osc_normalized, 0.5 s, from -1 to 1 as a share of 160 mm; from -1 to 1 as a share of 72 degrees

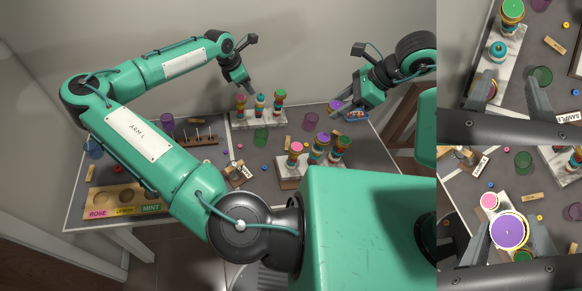R 460 26 289, 6 49 -87, 99 -13 0, 46. L 608 270 218, 20 -46 -87, -92 -39 -1, 41. Base. Camera -59 250 788, 57 13 -81, 15 -99 -4

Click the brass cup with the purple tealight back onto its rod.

[0.531, 0.462, -0.291, 0.000, 0.000, 0.000, 0.41, -0.158, 0.159, -0.057, 0.000, 0.000, 0.000, 0.25, 0.000, 0.000, 0.000]
